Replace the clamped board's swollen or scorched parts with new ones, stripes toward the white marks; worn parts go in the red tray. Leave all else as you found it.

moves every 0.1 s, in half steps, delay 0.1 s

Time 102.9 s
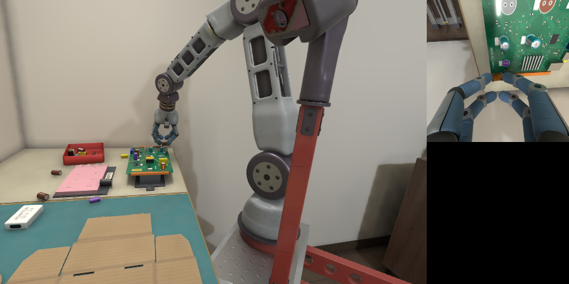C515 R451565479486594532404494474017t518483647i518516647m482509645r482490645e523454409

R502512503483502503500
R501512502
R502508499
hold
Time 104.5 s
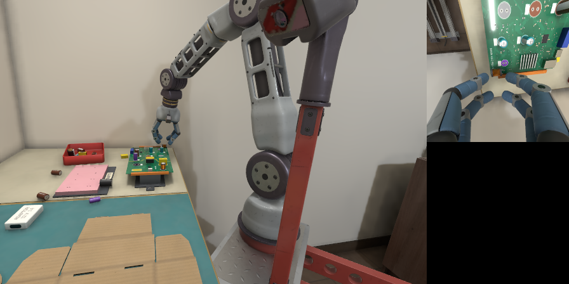C515 R452563479484596521404489476031t518476647i518523647m482517646r482482646e522455412

R504486500492534502500t500502500i500500501m500504501r500496501
R506498499484552505500t500501500r500499501
R508506498480570505500t500500499i500501500
R511508498477584504500t500501500i500499500m500499500r500501500
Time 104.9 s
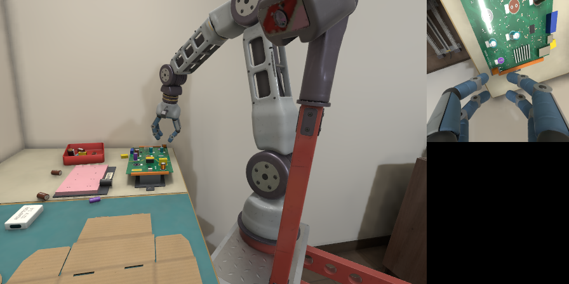C515 R453561479487597518401485506031t518477647i518523647m482522647r482477647e524454411

R512508497478594501500m500499500r500501500
R512506497478596499500i500498500
R511506496480590498500t500502500i500495499m500496499r500505499
R510506497485580497500i500498500m500499500r500501500
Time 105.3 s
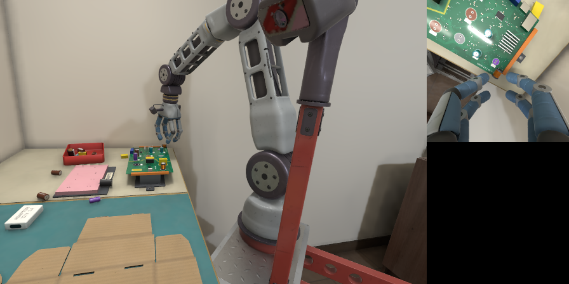C515 R456563478495600508427491568028t518478647i518522647m482522647r482478647e521456415

R508506498488566495500
R506504499491554496500r500499500
R504502500494538497500
R503502498496524498500
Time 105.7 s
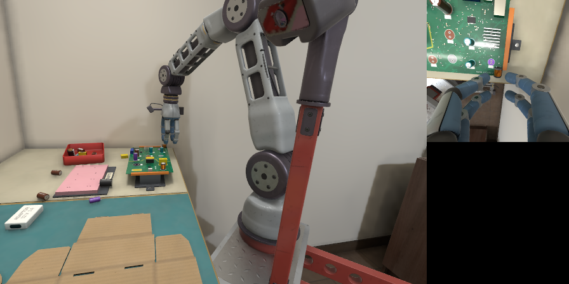C515 R457564477499600501465499594025t518479647i518521647m482521647r482479647e519457418

hold
hold
hold
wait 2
R503506501493500520500
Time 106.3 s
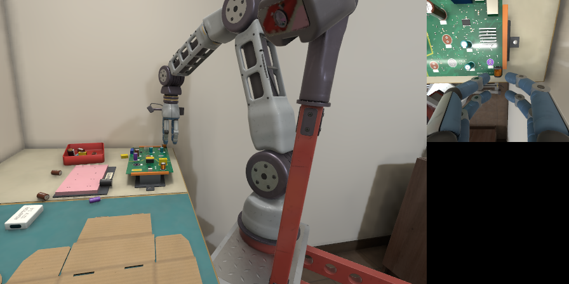C515 R458564477500600500472500596025t518479647i518521647m482521647r482479646e518457418

R505514501488500542500
R510518501483500558500
R507520500480500565500
R505522501479502568500
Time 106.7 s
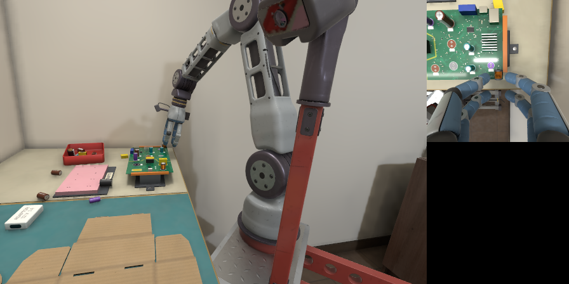C515 R458566476475596492471501596025t518479647i518521647m482521647r482479646e524456419

R504524502482502568500
R501526502482502568500
R499526503482500568500
R497524502483500566500
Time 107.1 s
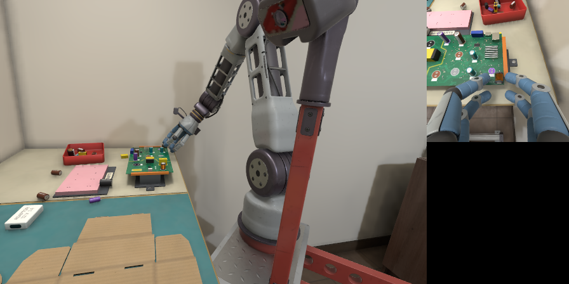C515 R458571476433572480472501596025t518479647i518521647m482521647r482479646e528458429

R497518502487502556500
R498512501491502536500
hold
R500500500
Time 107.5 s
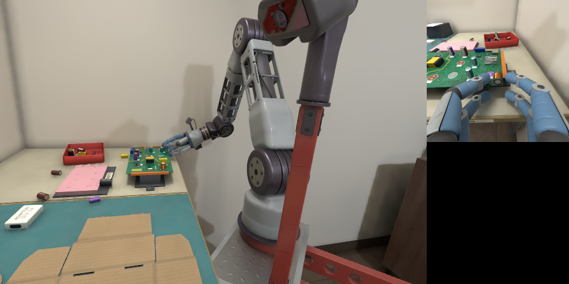C515 R457574476411539475473500596025t518479647i518521647m482521647r482479646e528468447

hold
hold
hold
R500504500501500502500
R500506500501502502500t500502500i500497500m500498500r500501500
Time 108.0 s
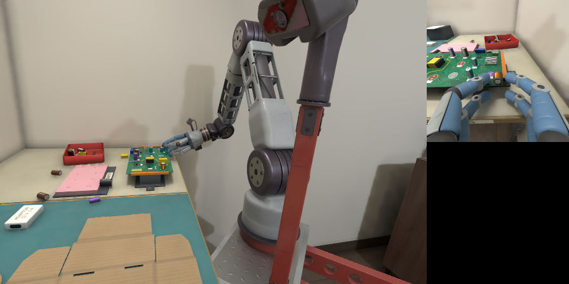C515 R457574476411538474472500596025t518479647i518521647m482521647r482479646e528468448

R500506500t500505500i500494500m500495500r500505500
hold
Rt500505500i500494500m500495500r500505500
Rt500505500i500494500m500495500r500505500
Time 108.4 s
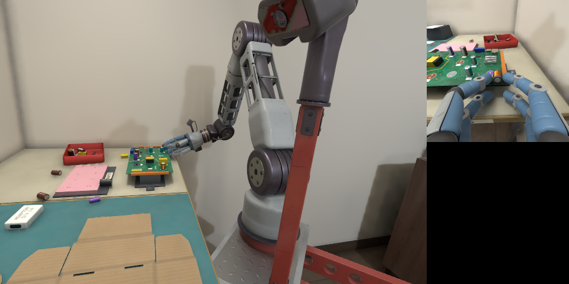C515 R457575476411537475473500596016t518484647i518516647m482517647r482483647e527469449

Rt500505500m500495500r500505500
Rt500500499i500499499m500495500r500505500
Rt500503499i500494498m500497499r500503499
Rt500507497i500489496m500493497r500506497
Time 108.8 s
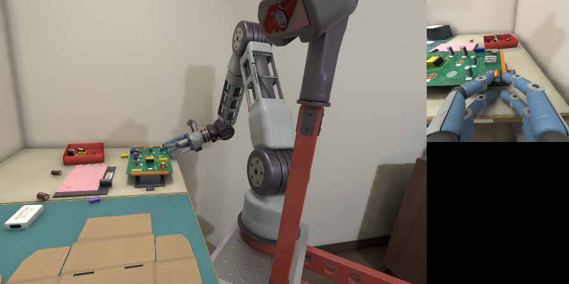C515 R457575476411537475473500596013t518485647i518514647m482511647r482488647e527469448

Rt500509497i500488495m500492496r500507496
Rt500509497i500488495r500507497
hold
hold
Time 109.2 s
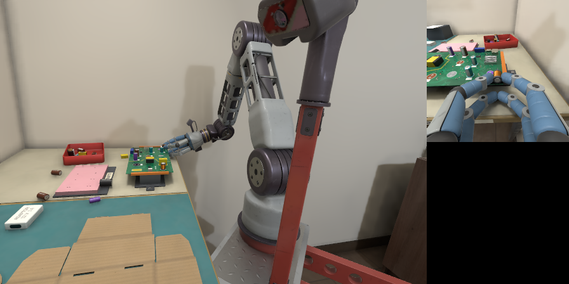C515 R457575476411537475473500596011t518486647i518513647m482506644r482493644e527469448

R512492505t500513495i500482493m500491496r500509496
R526484508t500518491i500475487m500483491r500516491
R533478509501502495500i500474487r500517491
R533478509506502487500t500518492i500473487m500483491
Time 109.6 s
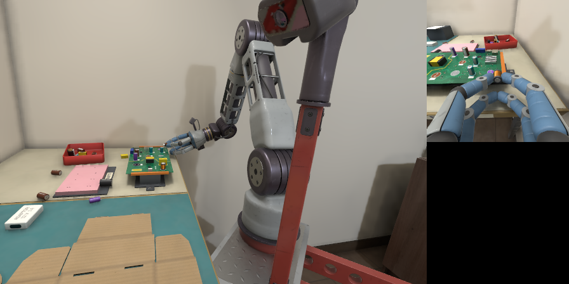C515 R460573477411538475473500596010t518487646i518513647m482505644r482494643e529468448

R526470505514504473500t500518492
R518462503517504462500
R512456500517506467500
R505458501514504476500
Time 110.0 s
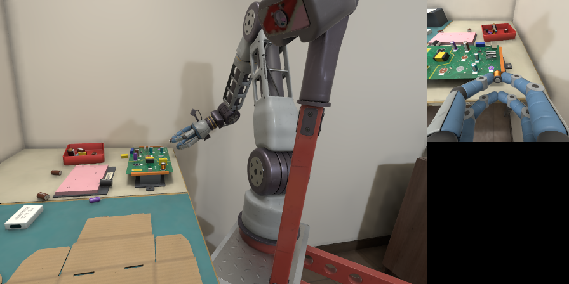C515 R466567479420557483476495597009t518487647i518513647m482505644r482494643e534460433

R503466501506502487500
R500474500500502493500
R499478494491506493500
R495478487483512487500
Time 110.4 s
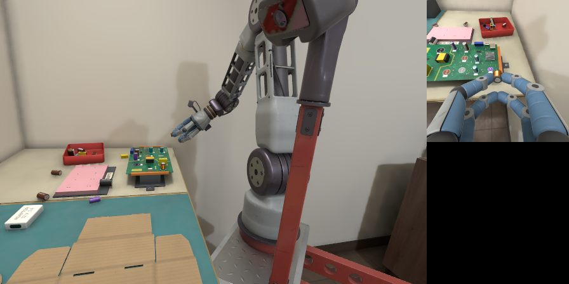C515 R467560479425565487478494597009t518487647i518513647m482505644r482494643e536455422

R489486474468522473500
R485492462456534461500
R483498459452542454500
R483498459454546453500
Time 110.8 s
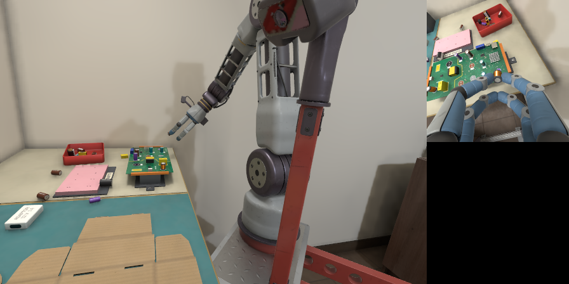C515 R464558473438576483499521598009t518487647i518513647m482505644r482494643e536453415

R483500459456548452500
R483498459459550450500
R483498459461554446500
R482498457465556444500
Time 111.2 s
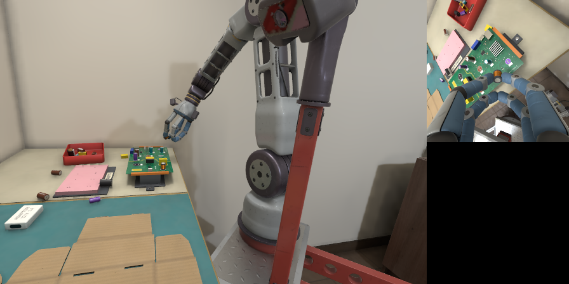C515 R461558464460588475543542580009t518487647i518513647m482505644r482494643e533453412

R481500456470560441500
R481500456473560439500
R482500457480558442500
R482500462485552446500
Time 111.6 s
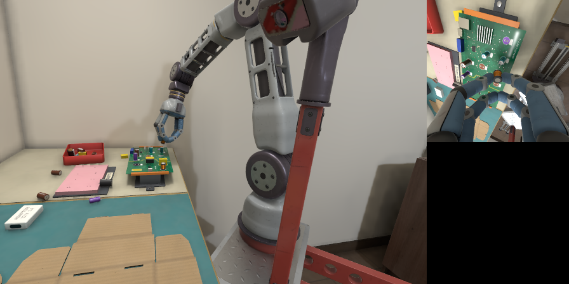C515 R458558454487594468586527544009t518487647i518513647m482505644r482494643e526454413

R486502469491542457500
R490506478495532468500
R495512487496520481500
R499518494498508492500
